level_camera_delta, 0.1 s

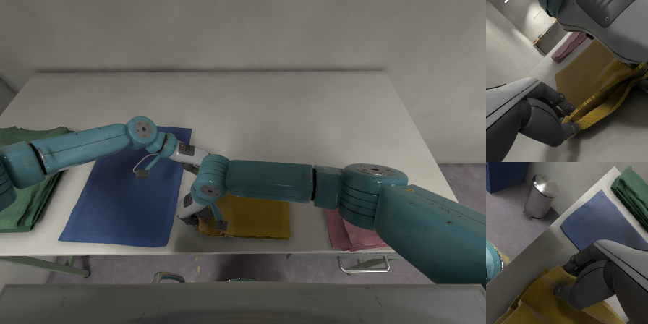R -108 609 205, 26 97 0, -97 26 0, 4, tips 18 39 123, 24 57 125, 4 59 124. L -115 589 336, 14 99 1, -99 14 -3, 0, tips 15 -42 122, 25 -56 125, 4 -57 125. Base. Head 0 57. Camera 1426, 0 84 54, 100 0 0

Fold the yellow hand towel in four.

R501495500500500502497t501527487i495483493m500491496 L501496500500501501500t503474487i494518492m501510495 B500500500
